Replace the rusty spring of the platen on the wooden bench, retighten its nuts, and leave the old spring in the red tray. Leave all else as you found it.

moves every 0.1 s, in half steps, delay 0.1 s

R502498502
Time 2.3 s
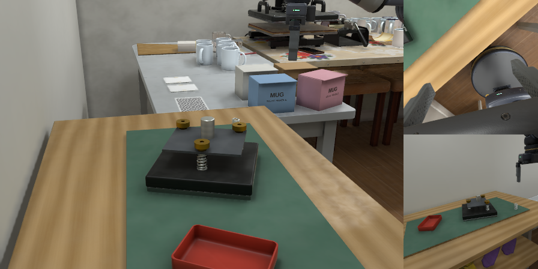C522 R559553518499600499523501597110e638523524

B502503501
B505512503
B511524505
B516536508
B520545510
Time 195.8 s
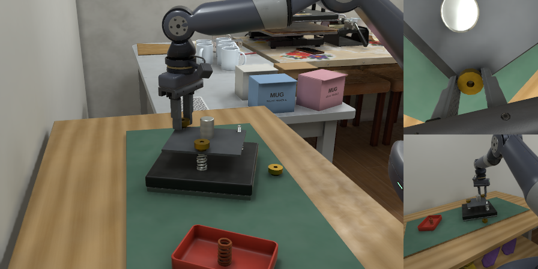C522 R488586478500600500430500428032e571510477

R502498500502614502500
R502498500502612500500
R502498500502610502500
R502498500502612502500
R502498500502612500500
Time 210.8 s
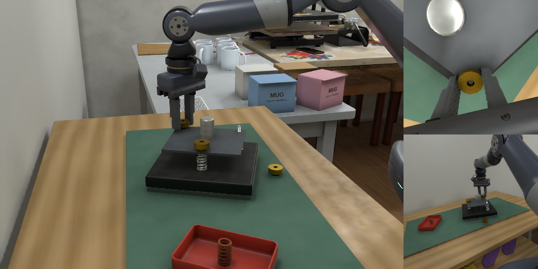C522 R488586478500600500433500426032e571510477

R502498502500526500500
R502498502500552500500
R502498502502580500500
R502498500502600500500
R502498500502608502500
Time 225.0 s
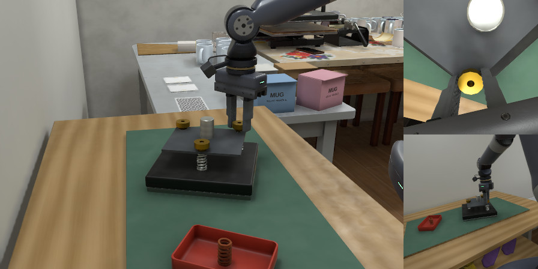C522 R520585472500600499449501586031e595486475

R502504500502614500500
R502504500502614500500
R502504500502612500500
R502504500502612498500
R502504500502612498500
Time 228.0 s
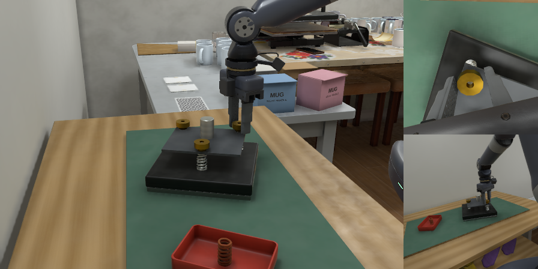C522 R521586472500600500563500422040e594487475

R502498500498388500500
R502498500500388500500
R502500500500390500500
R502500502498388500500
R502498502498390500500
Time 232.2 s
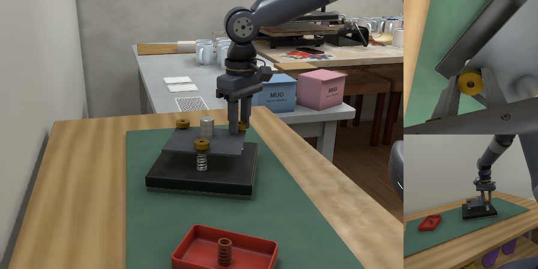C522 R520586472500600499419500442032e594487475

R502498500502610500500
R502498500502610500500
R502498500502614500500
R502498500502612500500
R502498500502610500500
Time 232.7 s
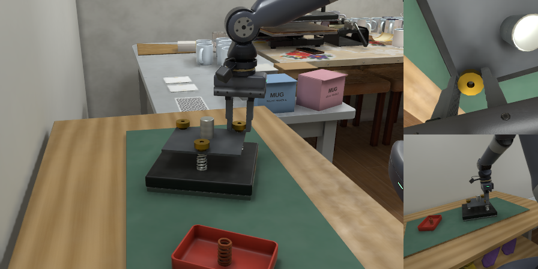C522 R520586472500600499409500540032e594487475

R502498500502612500500
R502496500502612500500
R502496500502612500500
R502496500502612500500
R502496500502612500500
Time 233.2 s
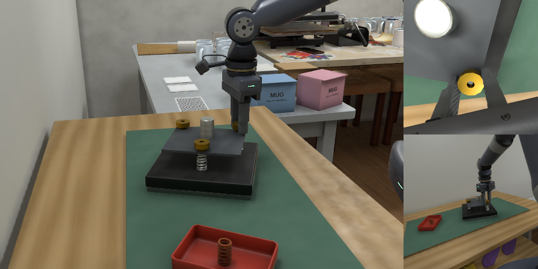C522 R520586472500600499489501599032e594487475

R502496500502614500500
R502496500502610500500
R502496500502612500500
R502496500502614498500
R502496500502612498500
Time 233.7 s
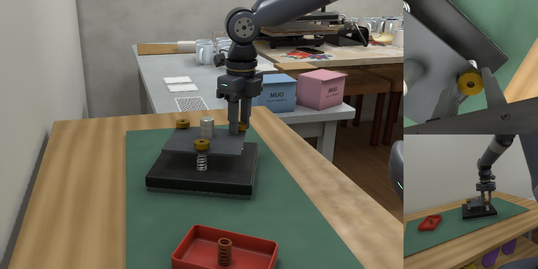C522 R520586472499600499581501559032e594487475

R502496500502612500500
R502496500502612500500
R502496500500610500500
R502496500500614500500
R502496500500612500500
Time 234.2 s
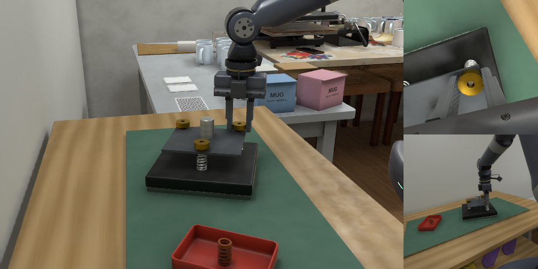C522 R520586472499600500587500450032e594487475

R502496500500610500500
R502496500500604500500
R502496500500586500500
R502496500500560500500
R502496500500526500500
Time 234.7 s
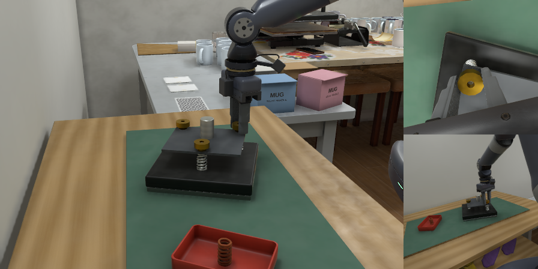C522 R520586472500600499524500403032e594487475

hold
hold
R502496500500500500510
R502496500500500500508
hold
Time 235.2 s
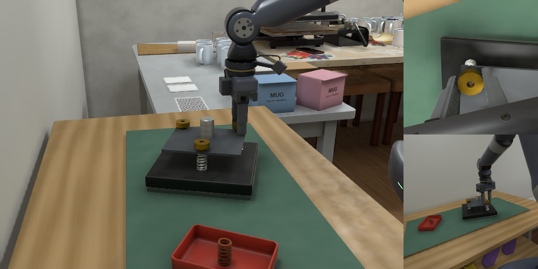C522 R520586472499600499518500402042e594487475

hold
R504498502500494500500
R504498502500470500500
R502498502500442500500
R502500500500416498500
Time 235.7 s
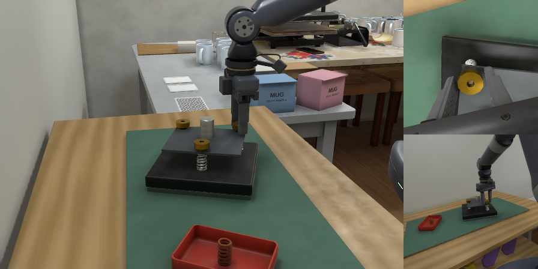C522 R521586472500600500533500406040e595486475

R502500500500398498500
R502498500500392500500
R502498502498388500500
R502498502498386500500
R502500502500388500500
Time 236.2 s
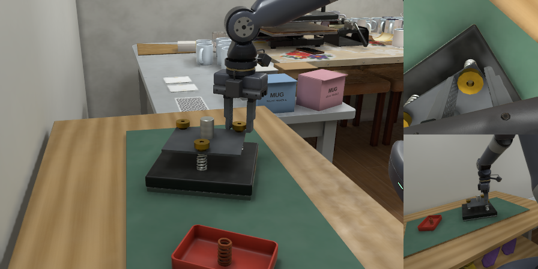C522 R520586472500600500596500474040e594487475

R502498500500388500500
R502498500498390500500
R502498500498390500500
R502500502500388500500
R502498500500388500500
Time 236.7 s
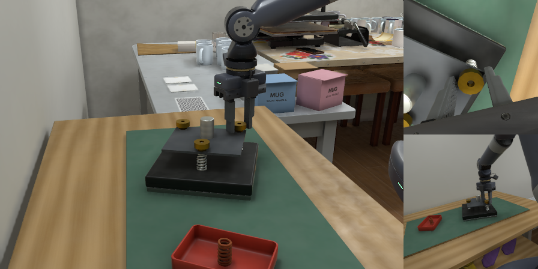C522 R520586472500600500571501570040e594487475

R502498500500388498500
R502498502500386500500
R502500502500388500500
R504498500500390500500
R502498500500388498500
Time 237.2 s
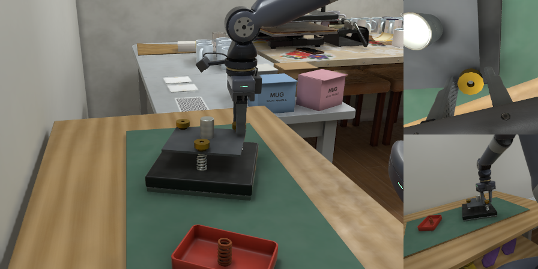C522 R520586472500600500474500597040e595486475

R502498502498388498500
R502500502498388500500
R502500500500390500500
R502498500500388500500
R502498500500388500500
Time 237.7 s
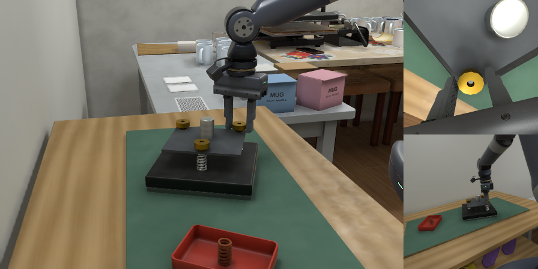C522 R521586472500600500404500527040e594487475

R502498502500388500500
R502498500500388500500
R502498502498388500500
R502500502498390500500
R502500502500390500500
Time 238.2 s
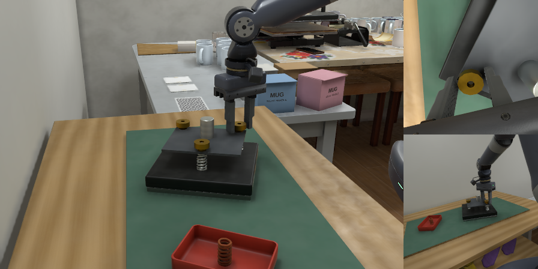C522 R521586473500600500429500430040e594487475

R502498500500406500500
R502498500500426500500
R502498500500456500500
hold
hold
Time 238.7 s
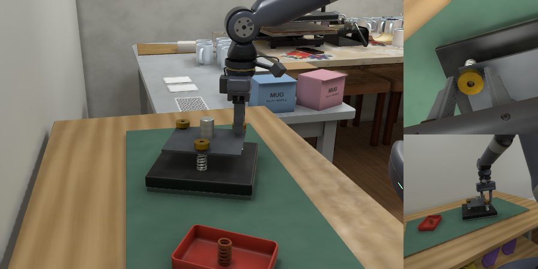C522 R521586472500600500487500401040e594487475

hold
R502498502500500500460
hold
hold
hold
hold
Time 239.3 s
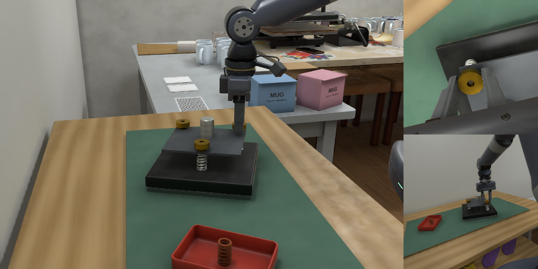C522 R520586472500600500487500401031e594487475

hold
R502500500500516500500
R502500500500544500500
R502500500500572500500
R502500500500596500500
R502500500500606500500
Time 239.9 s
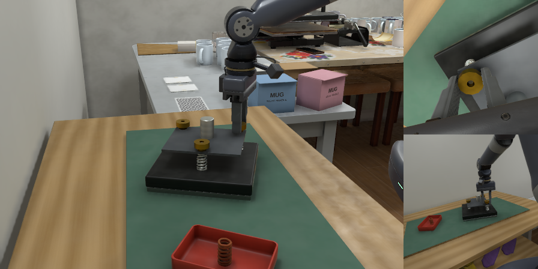C522 R520586472500600500449500414031e594487475

R502500500502610500500
R502500500502610500500
R502500500502612502500
R502500500502610500500
R502498500502612500500
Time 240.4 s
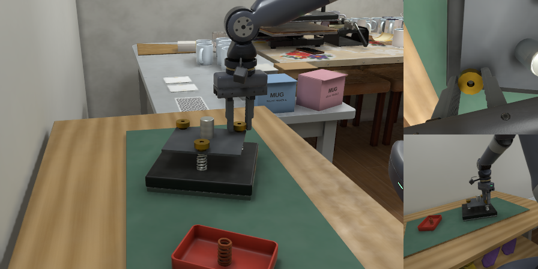C522 R520586472500600500400500500031e594487475

R502498500502612502500
R502498500502610502500
R502498500502612502500
R502498500502612500500
R502498500502612500500
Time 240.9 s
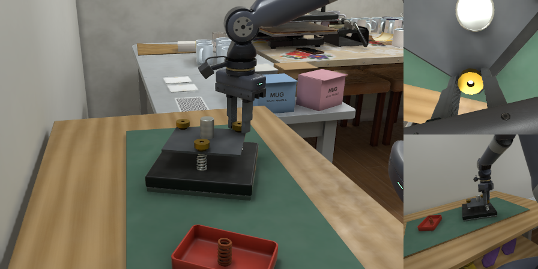C522 R520586472500600499450501587031e594487475

R502498500504612500500
R502498500504610500500
R502498500504610500500
R502498500504610500500
R502498500504614500500
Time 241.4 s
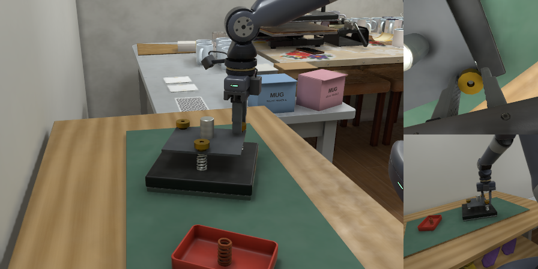C522 R520586472499600499559501581031e595487475

R502498500502612498500
R502498500502612498500
R502498500502612498500
R502498500502610498500
R502498500500612498500
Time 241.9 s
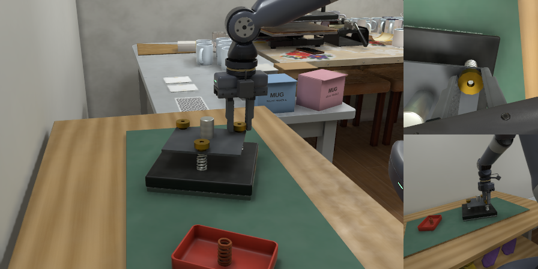C522 R520586472499600500600501500031e594487475

R502498500500612500500
R502498500500614500500
R502498500500610500500
R502498500500600500500
R502498500500584500500
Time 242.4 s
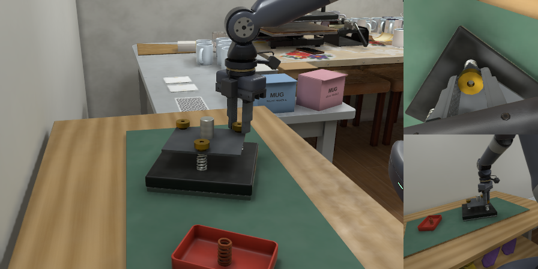C522 R520586472500600500552500414031e594487475

R502498500500560500500
R502496500500528500500
hold
hold
R502496500500500500510
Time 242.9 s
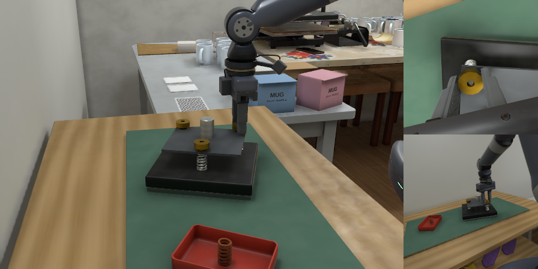C522 R520586472500600500518500402031e594487475

R502496500500500500508
hold
hold
R502500502500494500500
R502500502500472500500
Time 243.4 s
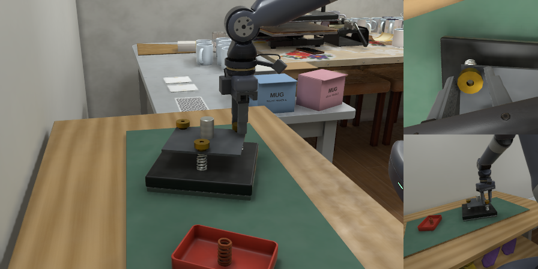C522 R520586472500600500519500402039e594487475

R502500502500446500500
R504498500500418500500
R504498500500398500500
R502498500500390500500
R502500502500388500500
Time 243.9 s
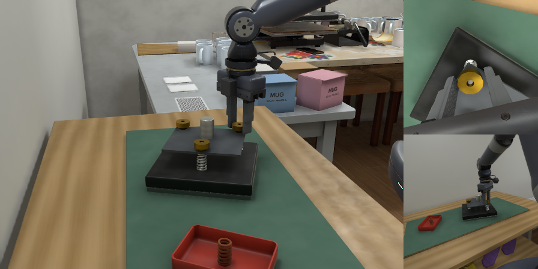C522 R521586472500600500576500435039e595486475

R502500502498388500500
R502498502498388498500
R502498500500390500500
R502498500500390500500
R502498500500388500500
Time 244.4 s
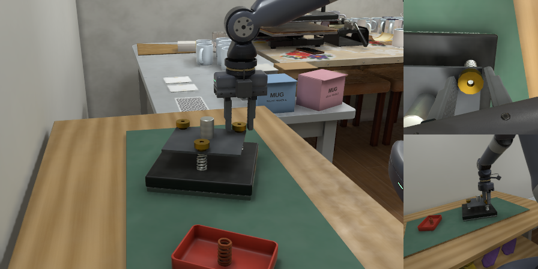C522 R521586472500600500594500534039e595486475

R502498502500388500500
R502500502500390498500
R502498502498390498500
R502498500498388500500
R502498500500390500500
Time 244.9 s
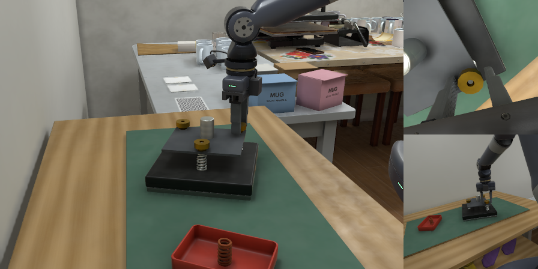C522 R521586473500600500518500598039e595487475

R502500500500390500500
R502500500500388500500
R502498502500388500500
R502498502500388498500
R502498502500388498500
